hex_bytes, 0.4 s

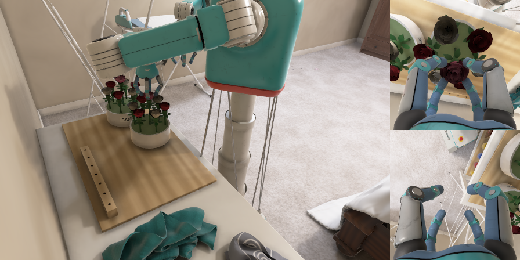R -38 455 1183, 0 100 0, -99 0 -11, 54, tips 0 -33 123, 34 0 123, 0 34 123, -33 0 123. L -163 496 940, 0 100 1, 100 0 5, 40, tips 0 26 123, 26 0 123, 0 -27 123, -27 0 123. Base. Camera 723, 2 58 82, 100 -4 0

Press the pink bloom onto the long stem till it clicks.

8008008008008008009308008008008008008008008008008008008007D57E8803800800800D048007D87F17C98007E48008377F58378007E4800800800
